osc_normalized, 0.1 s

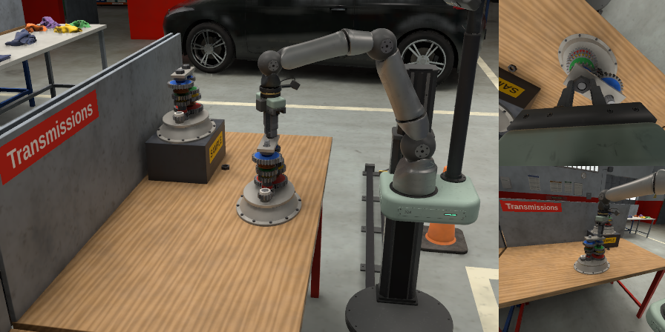R 209 -485 248, 0 0 -100, 79 62 0, 29. Camera 1920 -252 863, -91 -16 -39, -17 99 -2

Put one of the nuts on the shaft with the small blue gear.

[0.000, 0.000, 0.000, 0.000, 0.000, 0.000, 0.25]
